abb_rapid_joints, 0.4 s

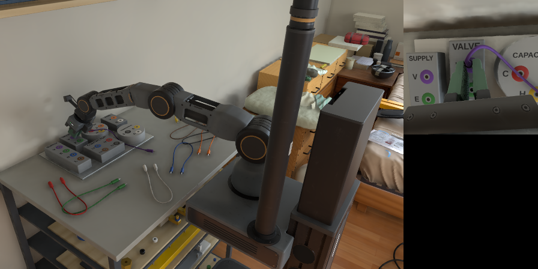R joints -9 75 36 0 35 1, 794 116 73, 56 9 -82, 15 -99 0, 10. Torso joints 518. Base. Camera -283 806 772, 48 -72 -50, -82 -58 4
MoveAbsJ [-9.0,74.6,36.2,-0.2,34.9,0.8], vmax, fine, tool0;
g_MoveTo 10.1;
Set_torso [518.3];
Set_base [0.0,0.0,0.0];

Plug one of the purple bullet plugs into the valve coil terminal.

MoveAbsJ [-9.0,78.2,32.4,-0.3,37.3,0.8], vmax, fine, tool0;
g_MoveTo 0.1;
Set_torso [517.3];
